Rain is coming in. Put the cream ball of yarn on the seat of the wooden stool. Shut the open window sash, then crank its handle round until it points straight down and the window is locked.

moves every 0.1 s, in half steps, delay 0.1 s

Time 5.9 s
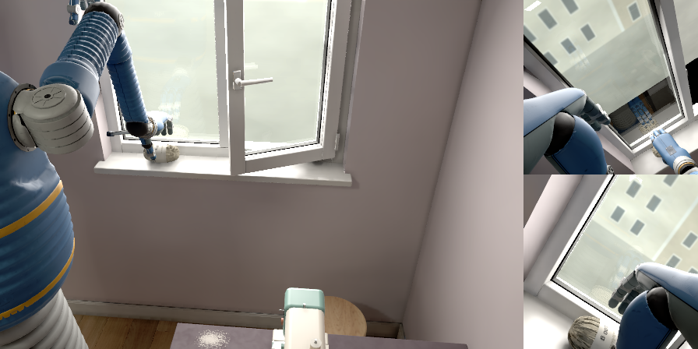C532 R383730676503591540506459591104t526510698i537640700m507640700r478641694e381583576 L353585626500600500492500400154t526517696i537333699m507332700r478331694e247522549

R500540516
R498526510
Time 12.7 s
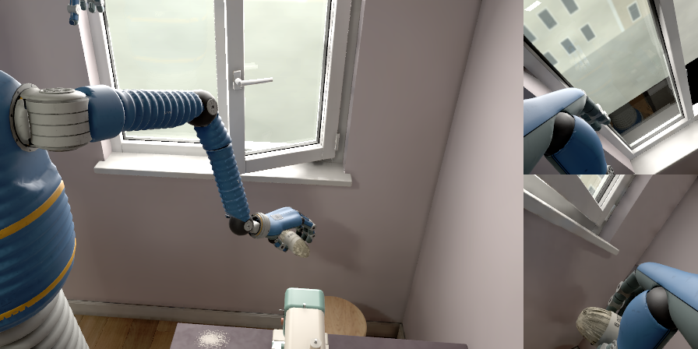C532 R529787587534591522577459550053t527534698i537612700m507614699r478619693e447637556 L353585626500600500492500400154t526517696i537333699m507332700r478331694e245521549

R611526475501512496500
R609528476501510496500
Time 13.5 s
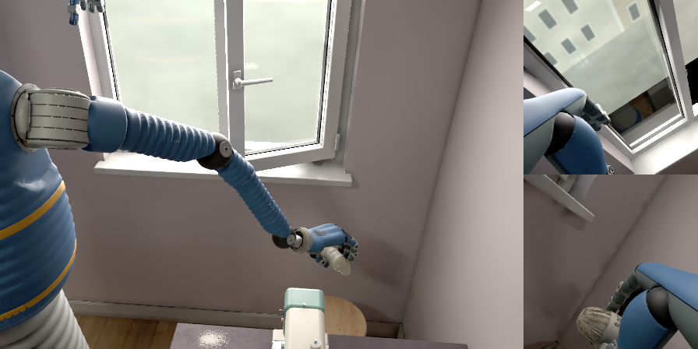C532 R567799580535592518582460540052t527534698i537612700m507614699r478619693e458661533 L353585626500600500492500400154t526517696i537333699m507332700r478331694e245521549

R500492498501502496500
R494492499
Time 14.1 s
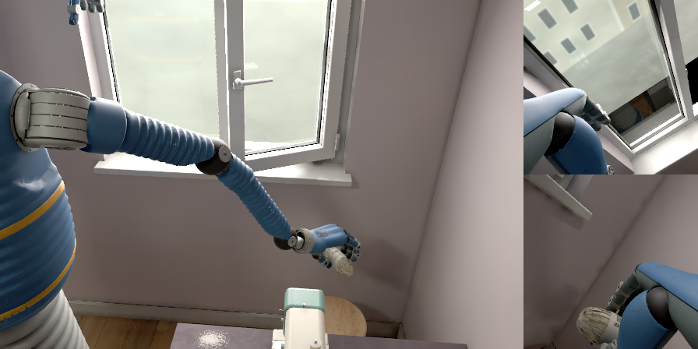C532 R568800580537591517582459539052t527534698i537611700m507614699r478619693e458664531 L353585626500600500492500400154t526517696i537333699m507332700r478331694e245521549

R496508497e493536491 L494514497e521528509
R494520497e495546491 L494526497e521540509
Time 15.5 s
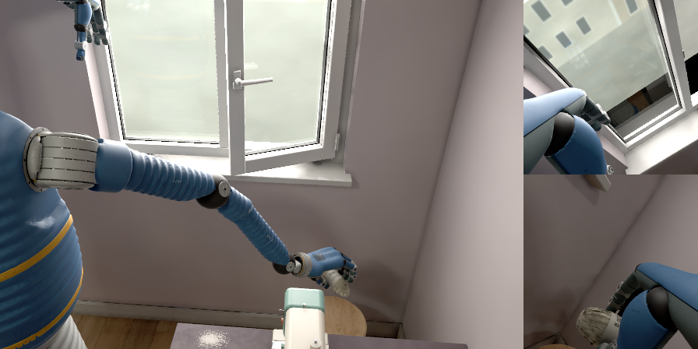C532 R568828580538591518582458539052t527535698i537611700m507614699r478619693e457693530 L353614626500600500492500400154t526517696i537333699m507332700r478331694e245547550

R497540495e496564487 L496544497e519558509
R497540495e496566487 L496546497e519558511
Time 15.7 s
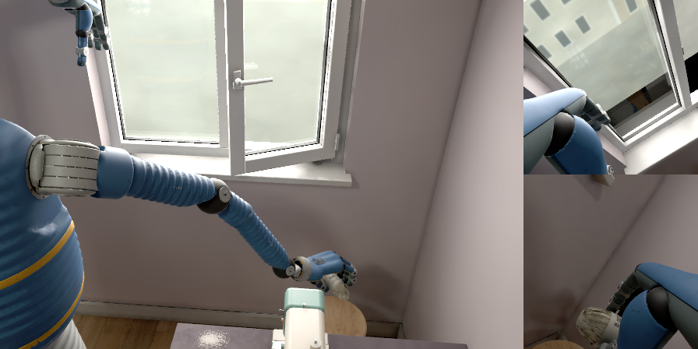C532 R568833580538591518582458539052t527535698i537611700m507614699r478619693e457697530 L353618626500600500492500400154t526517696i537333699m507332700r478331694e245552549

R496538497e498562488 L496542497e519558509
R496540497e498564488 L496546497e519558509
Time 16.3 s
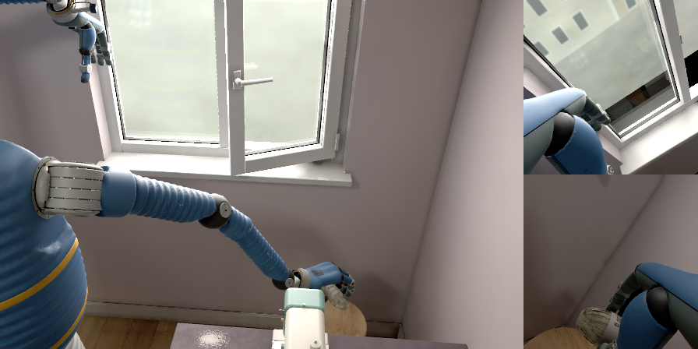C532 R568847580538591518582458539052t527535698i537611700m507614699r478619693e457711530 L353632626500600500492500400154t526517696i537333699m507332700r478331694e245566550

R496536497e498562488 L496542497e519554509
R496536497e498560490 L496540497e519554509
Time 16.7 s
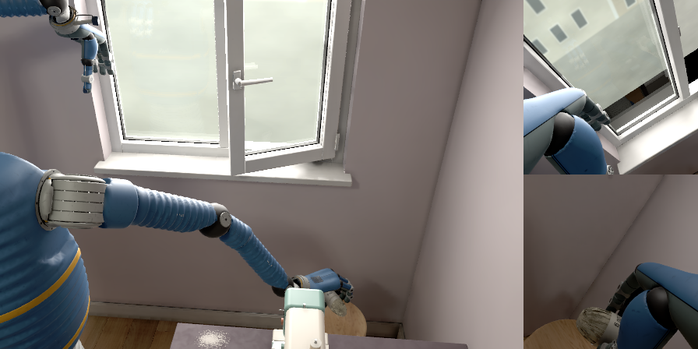C532 R568855580538591518582458539052t527535698i537611700m507614699r478619693e457720530 L353641626500600500492500400154t526517696i537333699m507332700r478331694e245575550

R496538497e498564488 L496544497e517556509
R498536498e498562488 L496544497e517556509
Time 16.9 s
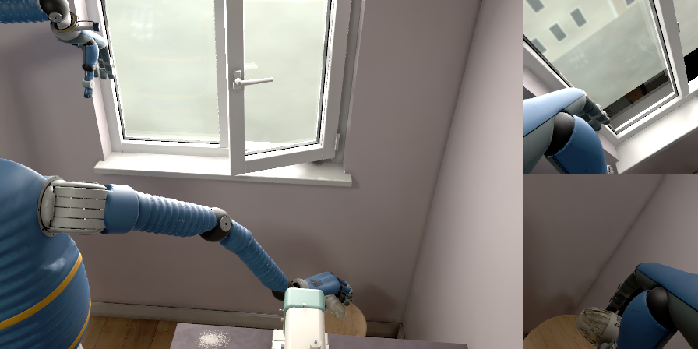C532 R568860579538591518582458539052t527535698i537611700m507614699r478619693e457724530 L353645626500600500492500400154t526517696i537333699m507332700r478331694e245579550

R498532498e499556492 L496540497e519554509
R497526495e500546498 L496532497e519554507
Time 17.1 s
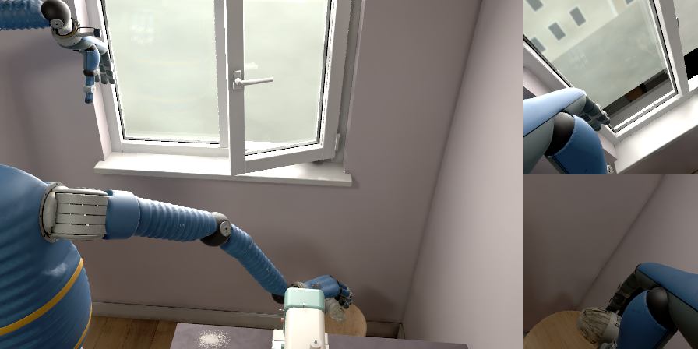C532 R568864580538591518582458539052t527535698i537611700m507614699r478619693e457729530 L353650626500600500492500400154t526517696i537333699m507332700r478331694e245584550

R496518497e500538500 L496522497e519544507
R498508498e499530494 L496512497e519530507
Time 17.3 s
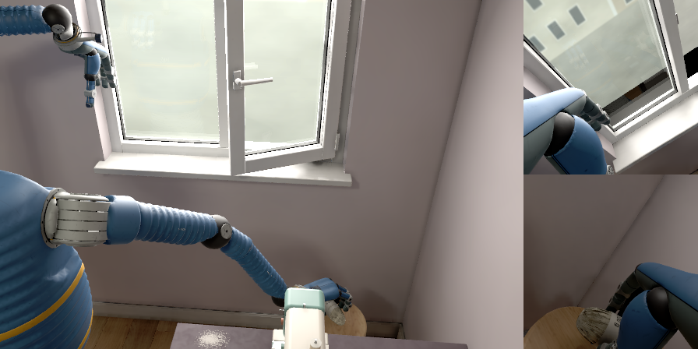C532 R568867579538591518582458539052t527535698i537611700m507614699r478619693e457732531 L353653626500600500492500400154t526517696i537333699m507332700r478331694e245588549

hold
hold
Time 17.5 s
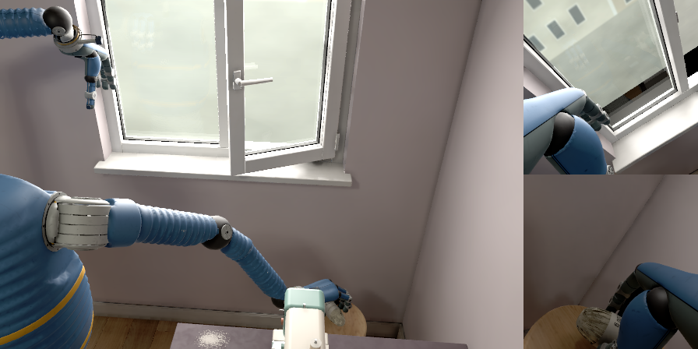C532 R568869579538591518582458539052t527535698i537611700m507614699r478619693e457733531 L353654626500600500492500400154t526517696i537333699m507332700r478331694e245591549

hold
hold
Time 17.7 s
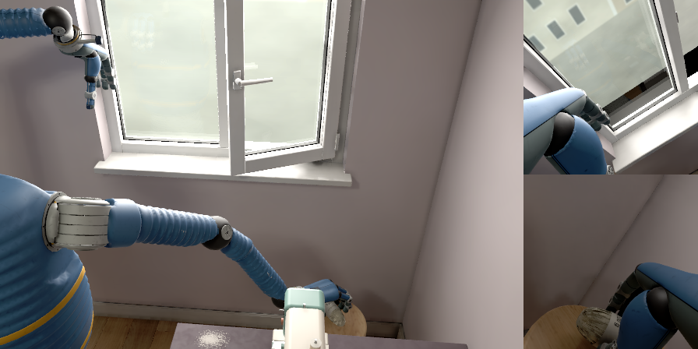C532 R568868579538591518582458539052t527535698i537611700m507614699r478619693e458734531 L353654626500600500492500400154t526517696i537333699m507332700r478331694e245591549

hold
R496496497 L496498497
R496500497
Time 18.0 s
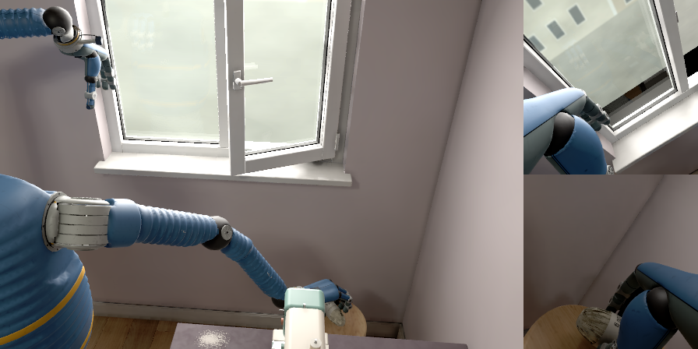C532 R568869579538591518582458539052t527535698i537611700m507614699r478619693e457734531 L353654626500600500492500400154t526517696i537333699m507332700r478331694e246591549

R496504497
R497506495
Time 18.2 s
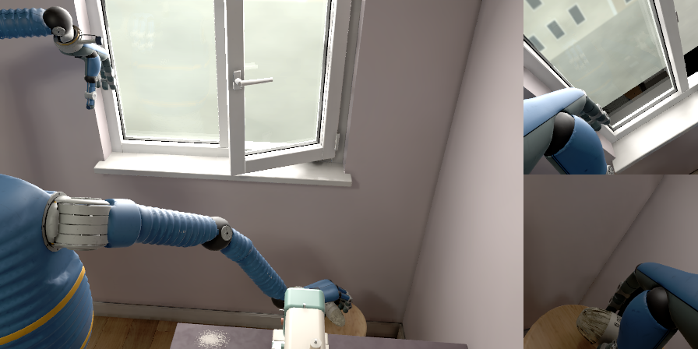C532 R568869580538591518582458539052t527535698i537611700m507614699r478619693e457734531 L353654626500600500492500400154t526517696i537333699m507332700r478331694e246591549

R496504497
R496504497
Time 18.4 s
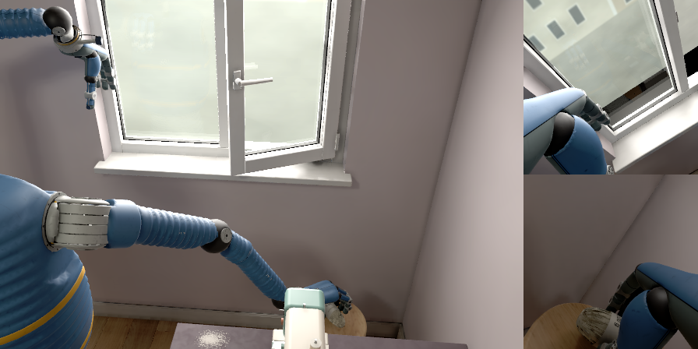C532 R568870579538591518582459539052t527535698i537611700m507614699r478619693e457736530 L353654626500600500492500400154t526517696i537333699m507332700r478331694e245591549

R496504497
R496504497
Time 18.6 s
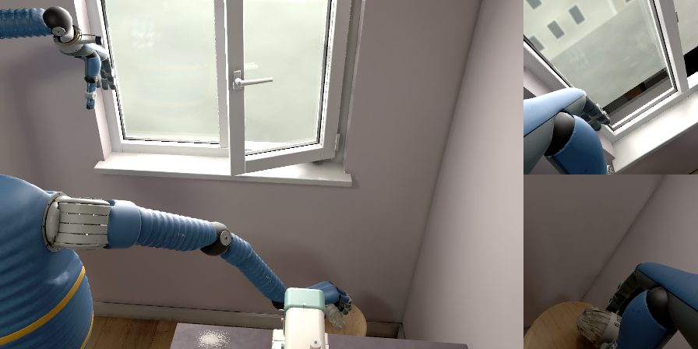C532 R568872579538591517582459539052t527535698i537611700m507614699r478619693e457738528 L353654626500600500492500400154t526517696i537333699m507332700r478331694e245591549

R495502495
R495502495
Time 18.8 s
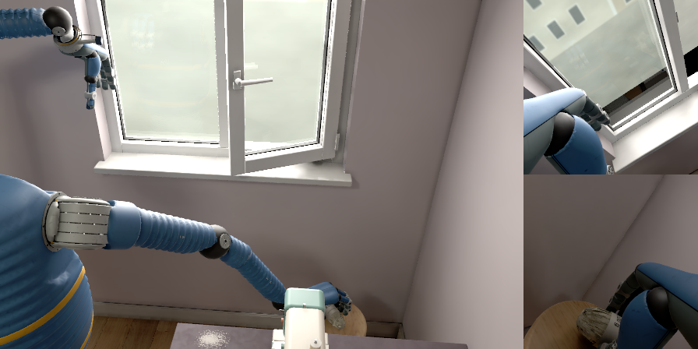C532 R568873580537591517582459539052t527535698i537611700m507614699r478619693e456740527 L353654626500600500492500400154t526517696i537333699m507332700r478331694e245591549

R495502495
R495504495
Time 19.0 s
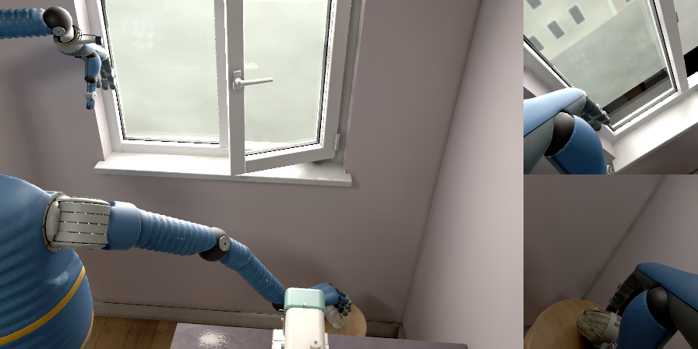C532 R568874580538591518582458539052t527535698i537611700m507614699r478619693e456741526 L353654626500600500492500400154t526517696i537333699m507332700r478331694e245591549

R494488497
R495488495
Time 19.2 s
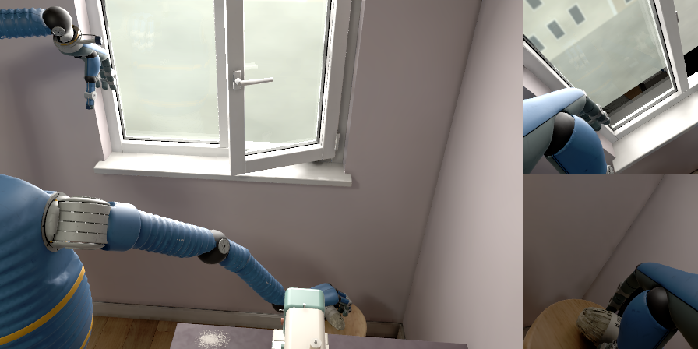C532 R568874580538591518582458539052t527535698i537611700m507614699r478619693e455743524 L352654626500600500492500400154t526517696i537333699m507332700r478331694e246591549

hold
hold
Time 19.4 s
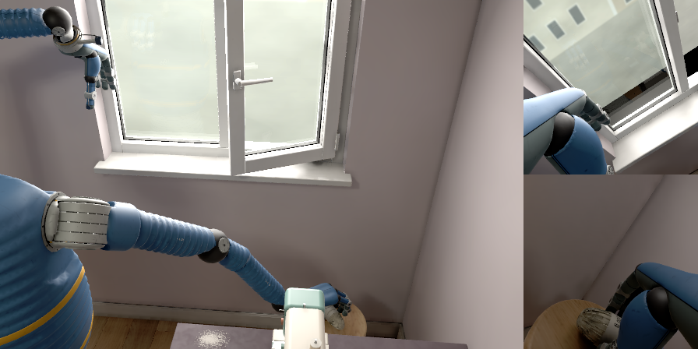C532 R568874580538591518582458539052t527535698i537611700m507614699r478619693e455742526 L353654626500600500492500400154t526517696i537333699m507332700r478331694e246591549

hold
hold
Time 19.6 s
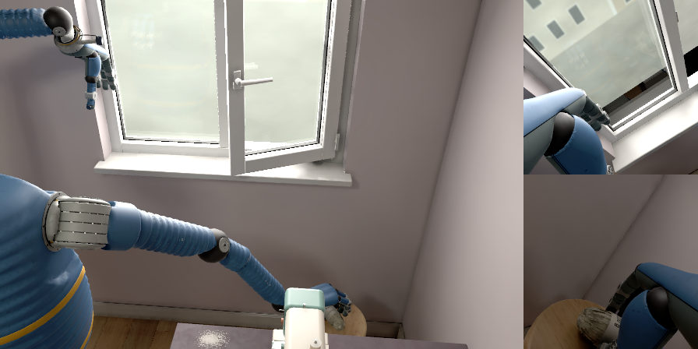C532 R568874579538591518582458539052t527535698i537611700m507614699r478619693e456742525 L353654626500600500492500400154t526517696i537333699m507332700r478331694e246591549

Rt500505499i500497499m500498500
Rt500501500i500499500m500499500
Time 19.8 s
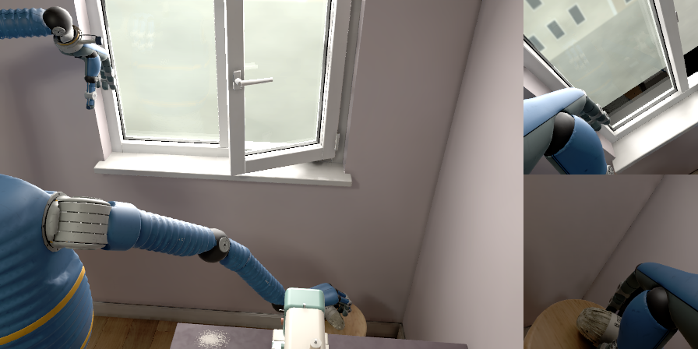C532 R568874580538591518582458539052t527535698i537611700m507614699r478619693e456742525 L353654626500600500492500400154t526517696i537333699m507332700r478331694e246591549

Rt500499500i500501500m500501500r500501500
Rt500498500i500503500m500503500r500503500
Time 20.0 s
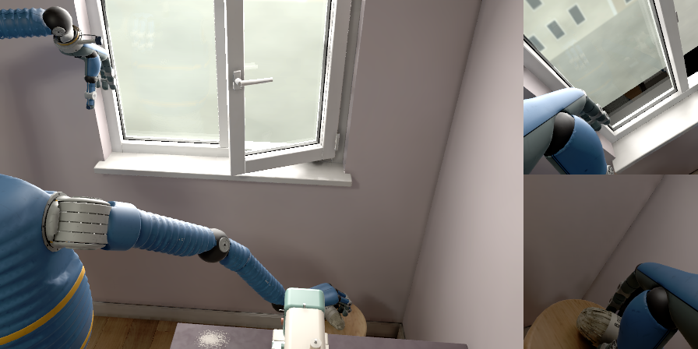C532 R568874579538591518582458539053t527534698i537612699m507614699r478619693e456742525 L353654626500600500492500400154t526517696i537333699m507332700r478331694e246591549

Rt500497500i500504500m500504500r500505500
Rt500494500i500509500m500506500r500507500
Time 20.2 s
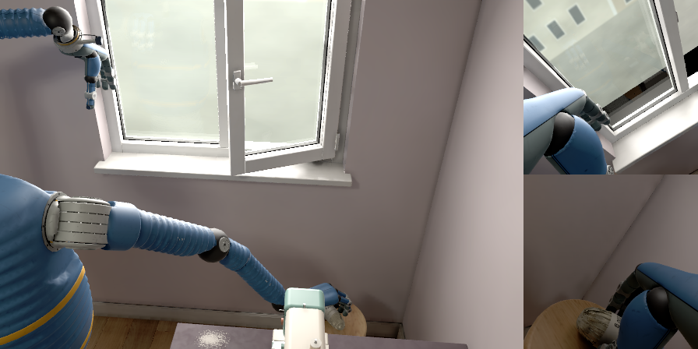C532 R568874580538591518582458539056t527532698i537613700m507615699r478620693e456742526 L353654626500600500492500400154t526517696i537333699m507332700r478331694e246591549

Rt500484500i500516500m500514500r500514500
Rt500482500i500515500m500514500
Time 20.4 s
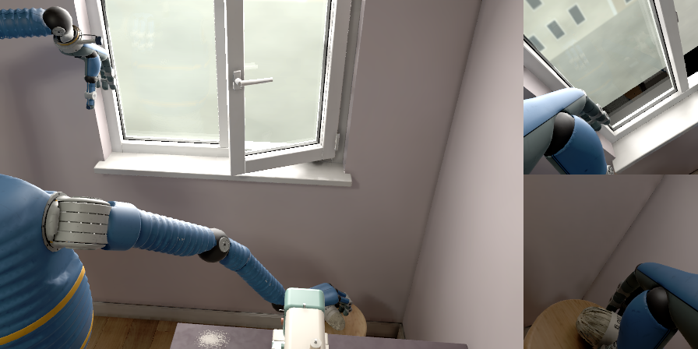C532 R568874580538591518582458539062t527530698i537617700m507618699r478624693e456742526 L353654626500600500492500400154t526517696i537333699m507332700r478331694e246591549

Rt500489500r500505501
Rt500499500r500499501
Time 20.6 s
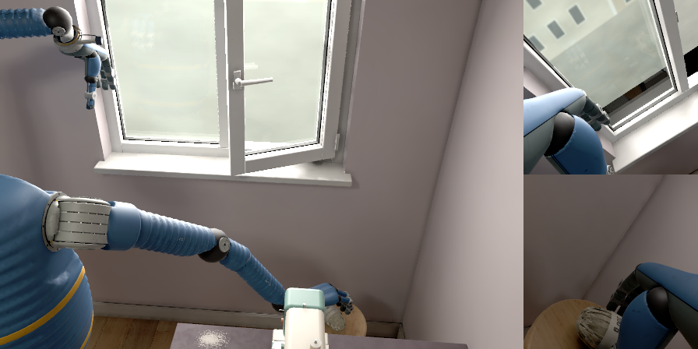C532 R568874580538591518582458539085t527518698i537629700m507629699r478634693e456742526 L353654626500600500492500400154t526517696i537333699m507332700r478331694e246591549

Rt500504500
hold
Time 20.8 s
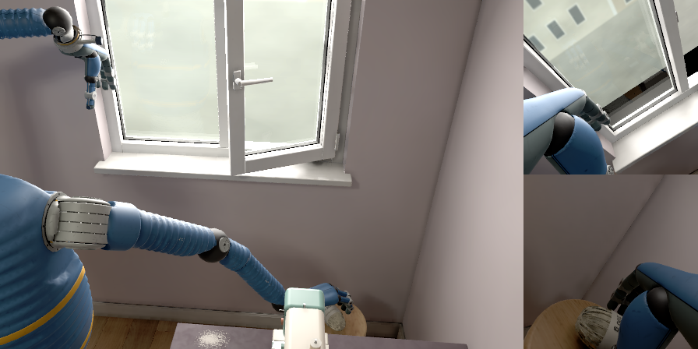C532 R568874579538591518582458539091t527515698i537632700m507632699r478634694e456742526 L353654626500600500492500400154t526517696i537333699m507332700r478331694e246591549

R495484495t500497500i500504500m500504500r500503500
R493464495t500496500
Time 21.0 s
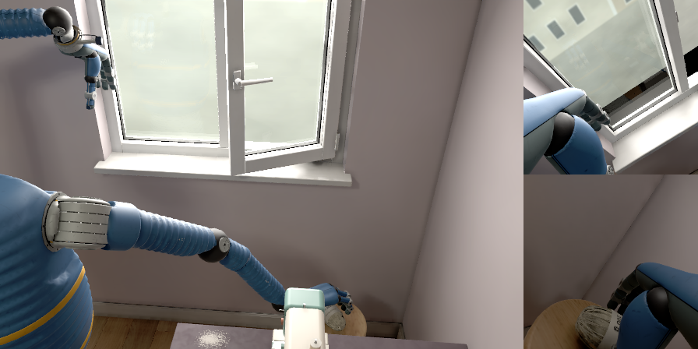C532 R568874579538591518582458539088t527518698i537632700m507632699r478633694e456742526 L353654626500600500492500400154t526517696i537333699m507332700r478331694e246591549

R487440494
R483420493500498502500e502418569
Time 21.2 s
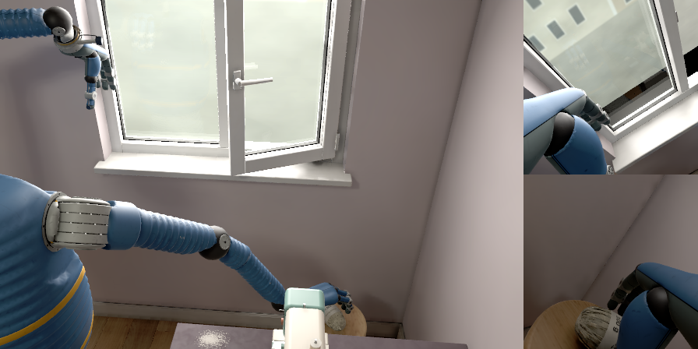C532 R568872579538591518582458539094t527515698i538635700m507635699r478635694e456739528 L353654626500600500492500400154t526517696i537333699m507332700r478331694e246591549

R481412493t500502500i499499500m500499500r500499500e489418573
R481398495498492500500t500510500i499490500m500491500r500491500e487414569
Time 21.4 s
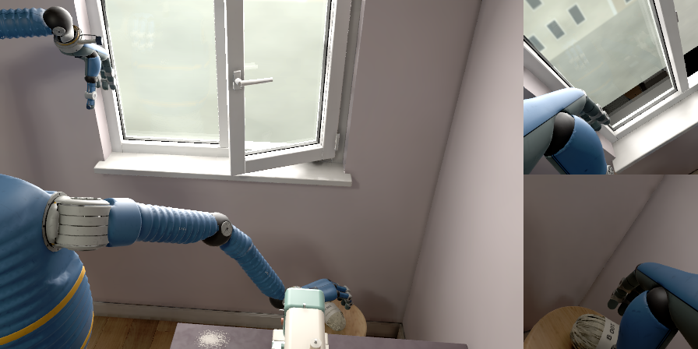C532 R566865579538590519581457540095t527514698i538635700m507636699r478636694e457729535 L353654626500600500492500400154t526517696i537333699m507332700r478331694e246591549

R478386499496486497500t500513500i500488500m500488500r500488500e499400557
R471378504494474497500t500512500i500488500m500488500r500488500e507394544
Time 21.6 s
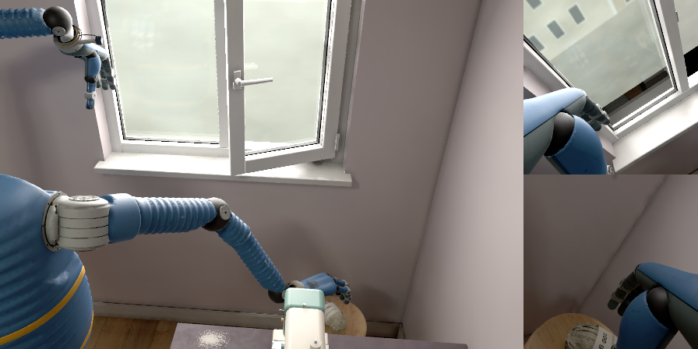C532 R564857579538590520580457541090t527517698i537633700m507633699r478633694e455720543 L352654626500600500492500400154t526517696i537333699m507332700r478331694e246591549

R468378511494466497500t500510500i500488500m500488500r500488500
R465380515496462497500t500509500i500489500m500489500r500489500
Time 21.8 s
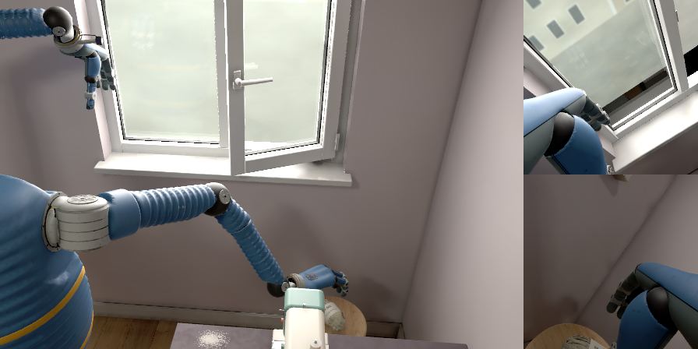C532 R561845579538590522576456548072t527526698i537624700m507624699r478624694e456709548 L353654626500600500492500400154t526517696i537333699m507332700r478331694e246591549

R465382517496460497500t500508500i500495500m500495500r500494500
R465380517496458497500t500502500i500497500m500496500r500497500
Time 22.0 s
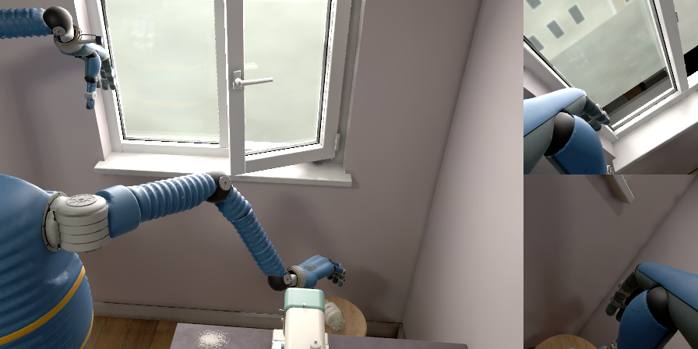C532 R558834581537589525568456558059t527531698i537616700m507617699r478617694e456699551 L353654626500600500492500400154t526517696i537333699m507332700r478331694e246591549

R465380519496458497500t500503500
R463380519496458497500t500501500i500498500m500499500e501424506
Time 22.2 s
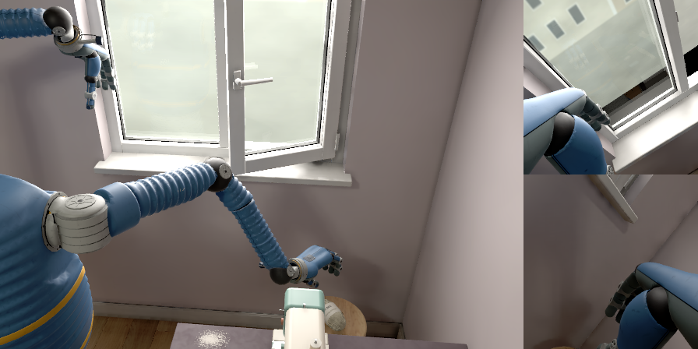C532 R555823583535589528559455567053t527535698i537614700m507615699r478615694e457689552 L353654626500600500492500400154t526517696i537333699m507332700r478331694e246591549

R463380519498458498500t500505499i500496499m500498499e497434506 Le517510511
R463380517498456498500t500502500i500499500m500499500
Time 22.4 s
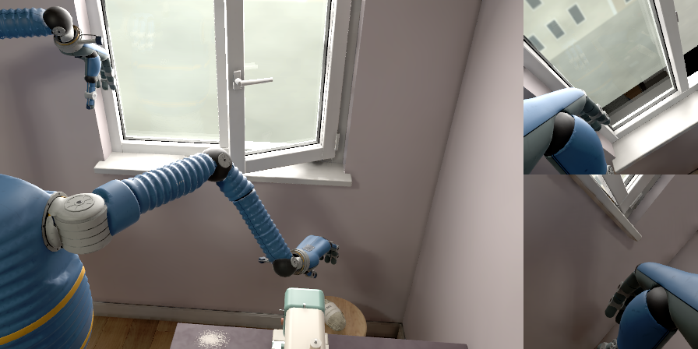C532 R551812585533589531548456575051t527536698i537613700m507613699r478614694e457681553 L353654626500600500492500400154t526517696i537333699m507332700r478331694e246591549

R465378519499456496500t499500500i500501500m500500501
R465380519499458496500m500501501
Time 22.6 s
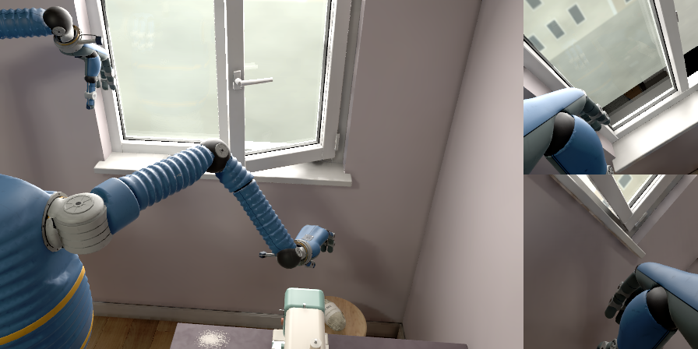C532 R548800587530589535536456582047t527538698i537611699m507612699r478614694e456674554 L353654626500600500492500400154t526517696i537333699m507332700r478331694e246591549

R465380519500460498500t500499500
R465380519504462499500e494454497
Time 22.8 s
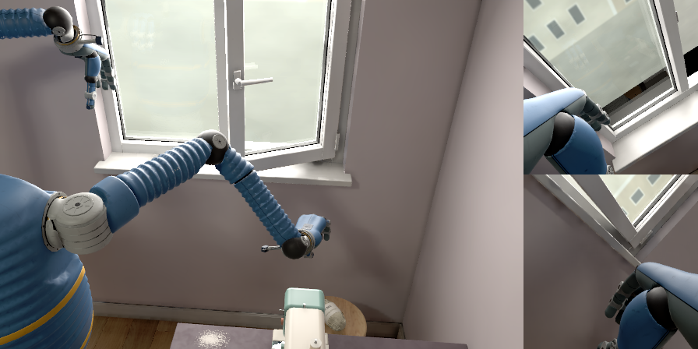C532 R544789589527589538524456587049t526537698i537612700m507613700r478614694e454667555 L353654626500600500492500400154t526517696i537333699m507332700r478331694e246591549

R465378519506464499500
R463380517508466499500
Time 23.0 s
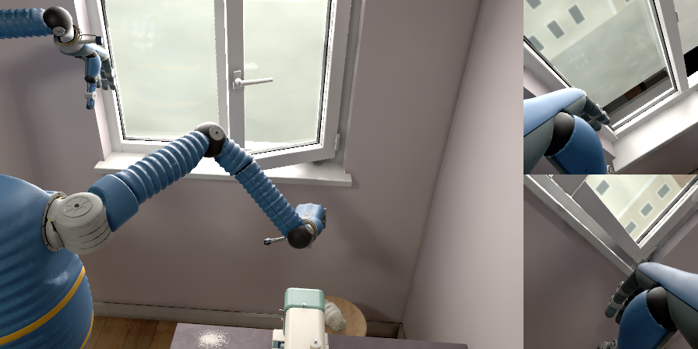C532 R541778591523588541512455589050t526537698i537613700m507613700r478614694e453661555 L353654626500600500492500400154t526517696i537333699m507332700r478331694e246591549

R465378517510468502500
R465380517514468502500
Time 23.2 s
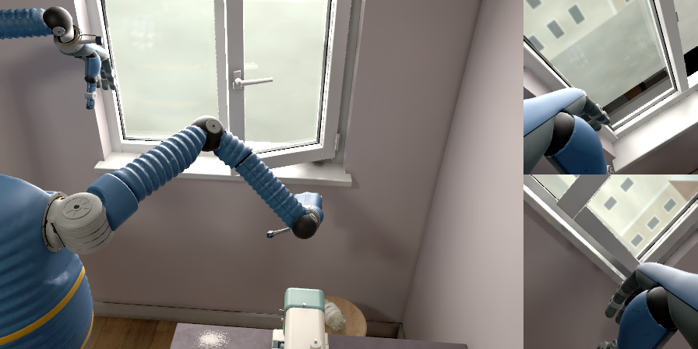C532 R537767593519587545502454589050t527537698i537613700m507613700r478614694e452656554 L353654626500600500492500400154t526517696i537333699m507332700r478331694e246591549

R465380519516470504500
R465380517517472505500
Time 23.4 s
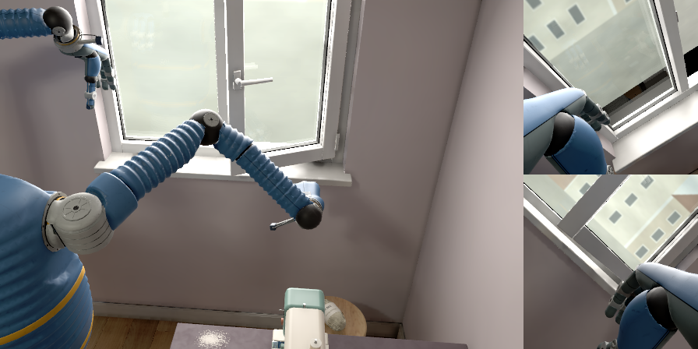C532 R534756595515585550493451587050t527537698i537613700m507613700r478614694e451650553 L353654626500600500492500400154t526517696i537333699m507332700r478331694e246591549

R465380519519474505500e511468479
R465380517521476507500e516464472
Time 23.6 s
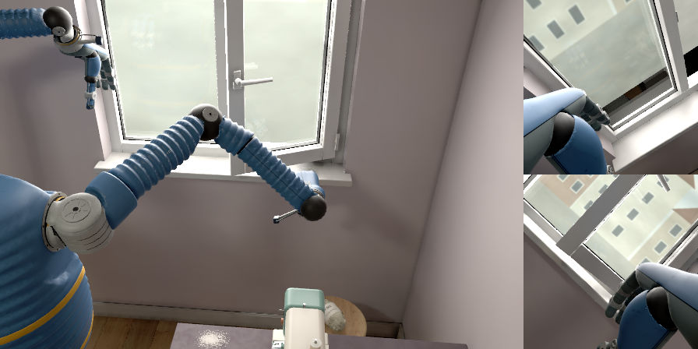C532 R530745597509583555486446583050t527537698i537613700m507613700r478614694e452645551 L353654626500600500492500400154t526517696i537333699m507332700r478331694e246591549

R465380517521476507500e528440448
R467380517525478510500e540424423
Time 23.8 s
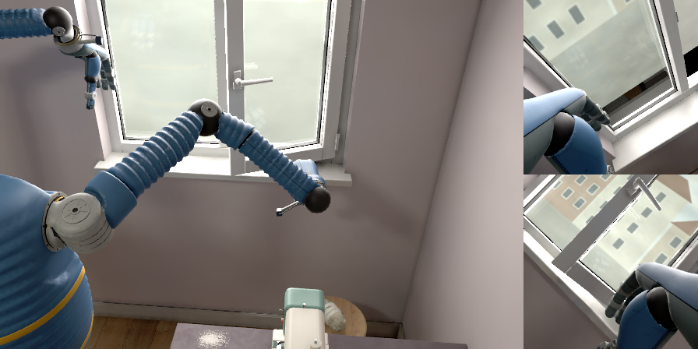C532 R527733599504580560480441579050t527537698i537613700m507613700r478614694e452641550 L353654626500600500492500400154t526517696i537333699m507332700r478331694e246591549

R467380517527480510500e546424410
R467380515528482512500e544436410
